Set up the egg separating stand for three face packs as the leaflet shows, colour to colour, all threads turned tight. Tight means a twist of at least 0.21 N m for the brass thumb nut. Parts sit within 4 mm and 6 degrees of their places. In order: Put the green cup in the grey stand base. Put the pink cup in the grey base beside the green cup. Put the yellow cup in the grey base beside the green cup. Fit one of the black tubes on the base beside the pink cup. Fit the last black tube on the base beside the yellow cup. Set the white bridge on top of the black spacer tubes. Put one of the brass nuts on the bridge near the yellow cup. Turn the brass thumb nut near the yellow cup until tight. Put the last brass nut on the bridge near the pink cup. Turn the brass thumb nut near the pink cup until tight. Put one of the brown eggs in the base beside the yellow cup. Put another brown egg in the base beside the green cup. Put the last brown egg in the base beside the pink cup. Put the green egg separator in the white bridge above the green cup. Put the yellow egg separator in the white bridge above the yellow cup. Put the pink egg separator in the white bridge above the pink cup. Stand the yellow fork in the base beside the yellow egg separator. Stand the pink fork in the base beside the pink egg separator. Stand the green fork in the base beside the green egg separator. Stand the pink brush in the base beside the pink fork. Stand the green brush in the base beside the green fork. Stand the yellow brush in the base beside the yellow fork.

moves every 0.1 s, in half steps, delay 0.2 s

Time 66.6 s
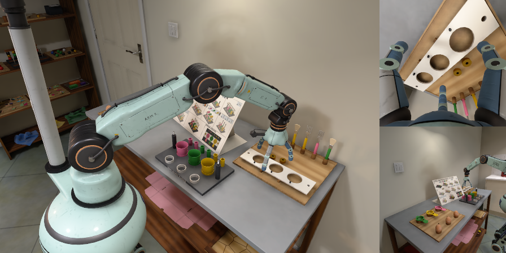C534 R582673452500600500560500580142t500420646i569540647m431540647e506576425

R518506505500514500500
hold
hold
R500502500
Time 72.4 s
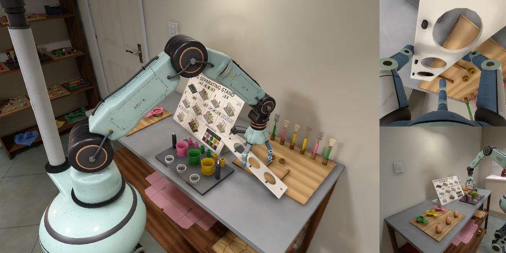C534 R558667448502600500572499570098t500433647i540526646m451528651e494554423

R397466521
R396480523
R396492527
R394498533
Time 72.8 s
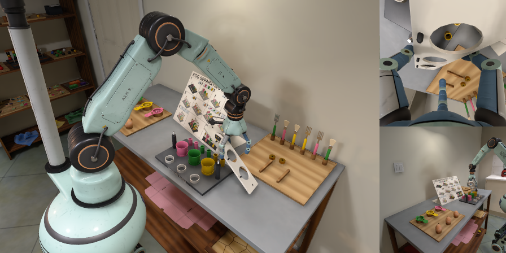C534 R536658451502600501572498569098t500434647i540525646m451528651e479539422

R397502539500502502500t500517499i486485496m507496497
R399504542i485486496
R411506545
R428506546t500510500i487485497
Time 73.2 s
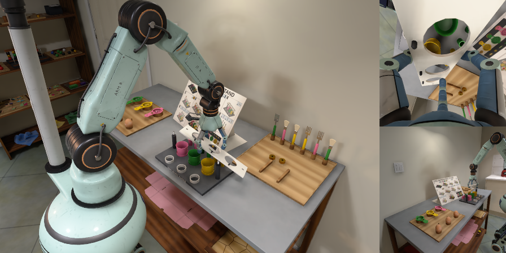C534 R513658458501600501573499568088t500441647i539523646m455526650e466531424

R455508542
R481510532m499502500
R495506516m499500500
hold
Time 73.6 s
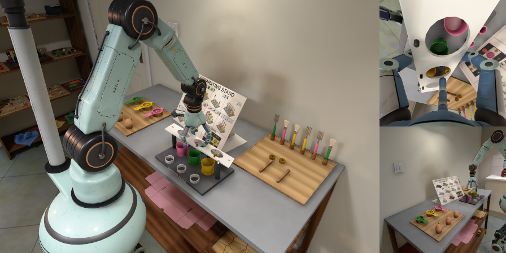C534 R500660467501600500573499569085t500443646i538525647m458525648e460530428

R500500500
hold
hold
R498500500
R496502498500500498500
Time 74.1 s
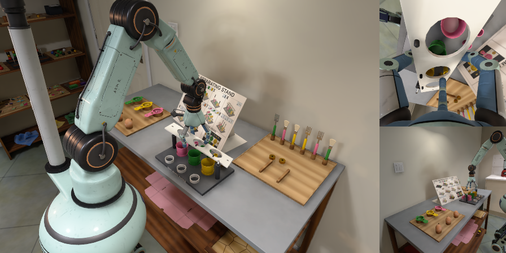C534 R499660469501600501573499568085t500443646i537525647m457525648e460531429

R492504497502498494500
R490506495503496490500
R490506495503496488500
R490506495503496488500i487485496
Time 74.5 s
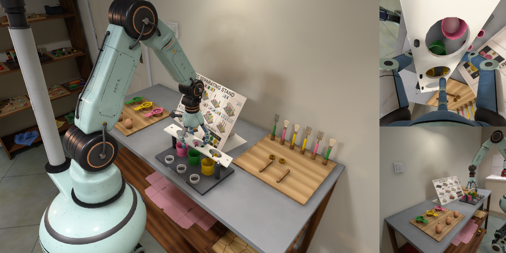C534 R498661468504600501572496569085t500443646i537525647m457525648e460530429

R488508495501496490500
R488508495501496490500
R490508495503496490500
R490506497503496490500
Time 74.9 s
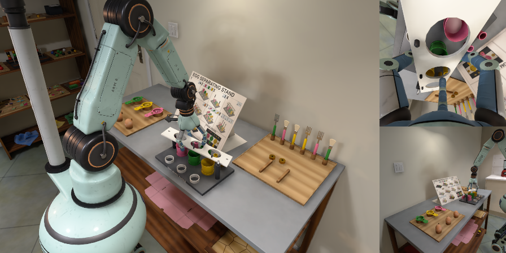C534 R496663467512599503569489571085t500443646i537525647m457525648e457529428

R492506495503496490500
R492508495503496490500
R492508497501496492500
R492506499502496494500
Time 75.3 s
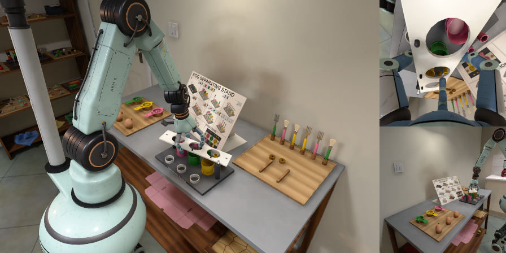C534 R495664466520598506566482573085t500443646i537526647m457525648e455528428

R494506497502498494500
R494506497502498494500
R494504497502498494500
R494504497502498494500
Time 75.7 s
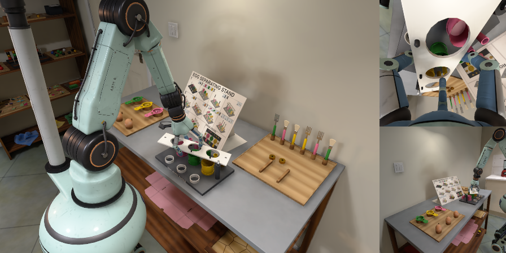C534 R493666466525596508563477574085t500443646i537526647m457525648e454528429

R496504498502498496500
R496506498502498496500
R496506496502498494500
R496504496502498494500
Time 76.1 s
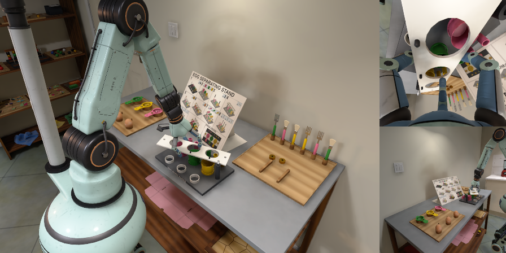C534 R492667465529595510561474575085t500443646i537526647m457525648e453528430

R496504498502498496500
R496504498502498496500
R496506496502498494500
R496506496502498494500
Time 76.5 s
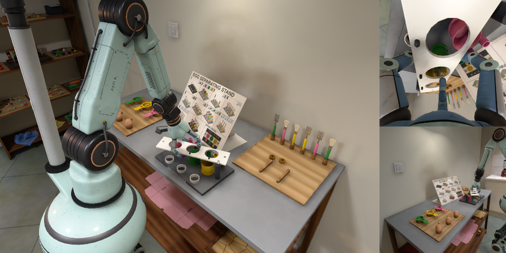C534 R491668465532594511558471576085t500443646i537526647m457525648e453529431

R496508494501496492500
R494508495501496490500
R494508498503498492500
R496506498502498496500
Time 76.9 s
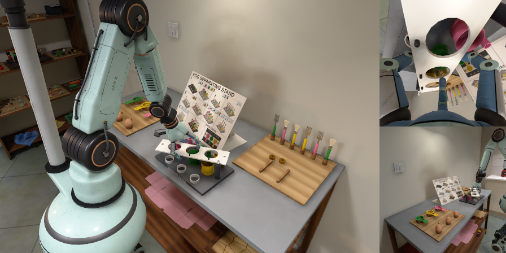C534 R491669464537592513554467577085t500443646i537526647m457525648e453529432

hold
hold
hold
R500500504
R500502506
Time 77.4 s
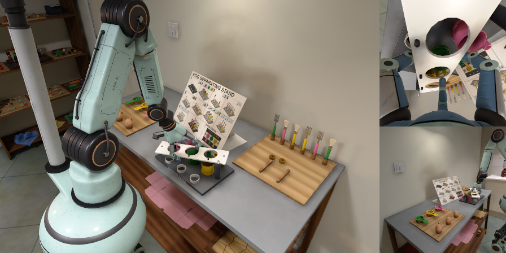C534 R490670464540591514552465577085t500443646i537526647m457525648e453530434

R501502508
R503502510
R503504510
R503506508
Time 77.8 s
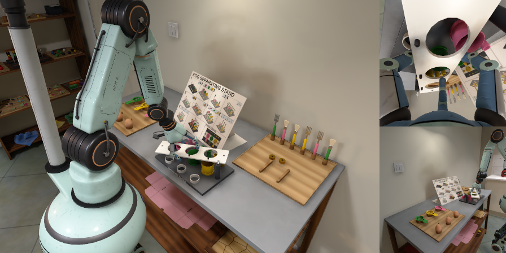C534 R490671465540591514553465577085t500443646i536526647m457525648e453531435

R501508508502498502500
R500510506502498504500
R502510504
R502510504500500504500
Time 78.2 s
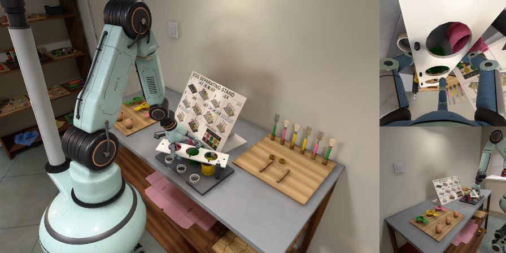C534 R490672467539591515552465578085t500443646i536526647m457525648e454532436

R502510504500498504500
R502508504502498504500
R500504502
hold
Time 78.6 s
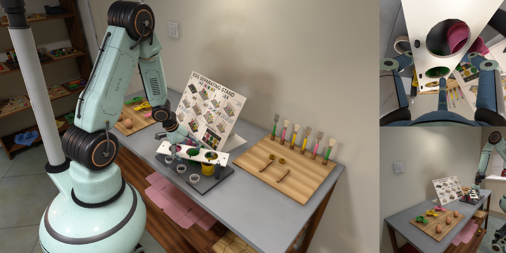C534 R491675468536592516553466578085t500443646i536526647m457525648e456533438

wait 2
Rt500505500i493492498
Rt500501500i500500501
Rt500498500i502501500m498501500
Rt500496500i504501500m496502500
Rt500489500i515506499m490506500
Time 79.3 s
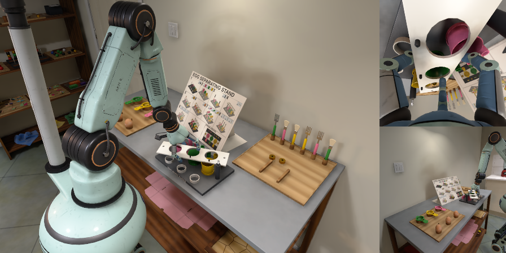C534 R491675468536592516553466578085t500443646i536527647m457525648e457534438

Rt500484500i525510498m485509499
Rt500489500i520507499
Rt500499500i510503499
Ri502499500m497502499
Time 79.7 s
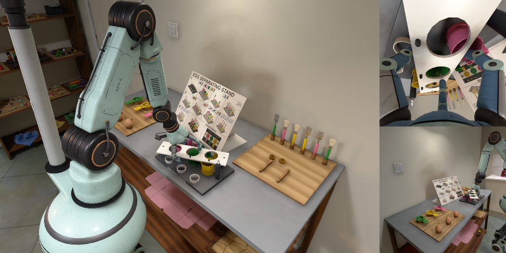C534 R491675468536592516553466578109t500432646i550532647m448530648e457534438

hold
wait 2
R500502500
hold
hold
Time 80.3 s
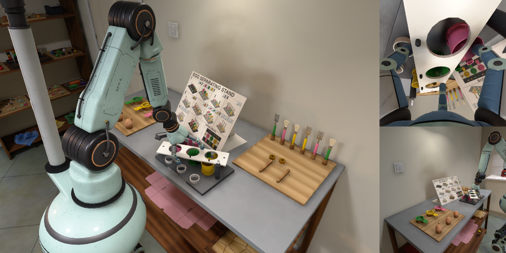C534 R491675468536592516553466578122t500431646i560535646m440534647e457534438

hold
R498488500
R494476498
R492464497
R492460495498500500500t500494500i505503500m495503500
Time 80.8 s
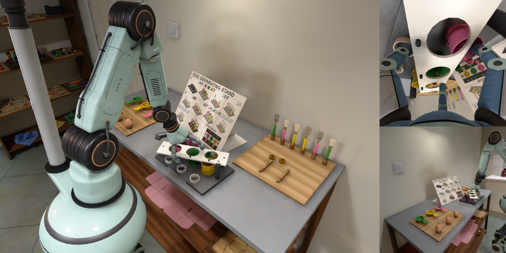C534 R491674468536592516553466578122t500431646i560535646m440535647e456533437

R496466496496502502500t500491501i509505501m491505500
R502474498494502504500t500491500i508505500
R508484499493502507500
R510492501491502509500
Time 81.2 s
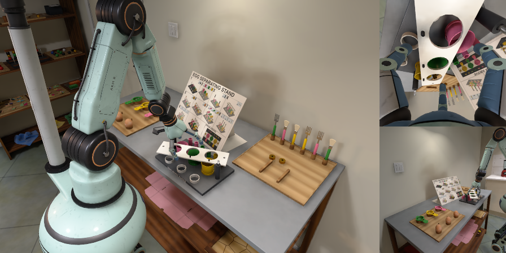C534 R489667467535592515553467578133t500426647i565537647m435537647e451528431

R512496501489502509500
R512496501489502511500
R516496501485504515500
R520494502480502522500
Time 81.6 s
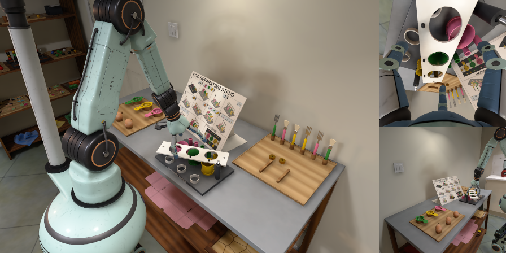C534 R491664467530595508556475579142t500421646i569540646m431540647e451527429

R516498505486490523500
R512502503496478520500
R512504499499470516500
R512506497499468516500
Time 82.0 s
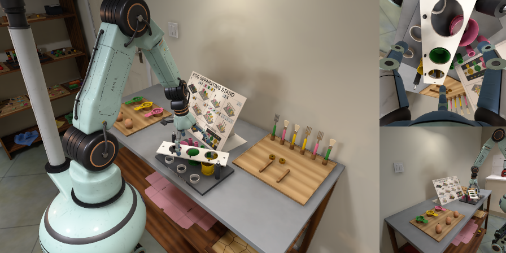C534 R495663467517599498558492581142t500421646i569540646m431540647e455529430

R512506499499472516500
R512506501501474514500
R510504501501480510500
R504502500500488506500
